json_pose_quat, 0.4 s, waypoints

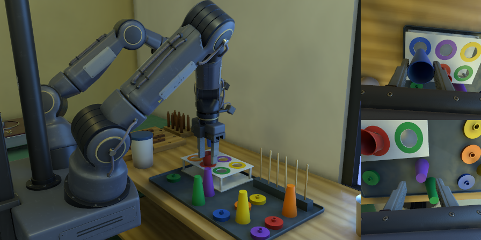R 454 -101 936, 0 3 -100, 0 -100 -3, 52. L 605 65 965, 0 -2 -100, 0 -100 2, 42. Base. Camera -244 -947 1380, 55 78 -28, 81 -58 -4
{"right": {"position": [0.454, -0.101, 0.936], "rotation": [0.016, -1.000, 0.002, -0.001], "gripper": 0.052}, "left": {"position": [0.605, 0.065, 0.965], "rotation": [0.008, 1.000, 0.000, -0.001], "gripper": 0.042}, "base": [0.000, 0.000, 0.000]}

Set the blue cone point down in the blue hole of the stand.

{"right": {"position": [0.454, -0.099, 0.925], "rotation": [0.000, -1.000, 0.001, -0.001]}, "left": {"position": [0.605, 0.065, 0.952], "rotation": [0.002, 1.000, -0.001, 0.000], "gripper": 0.037}}
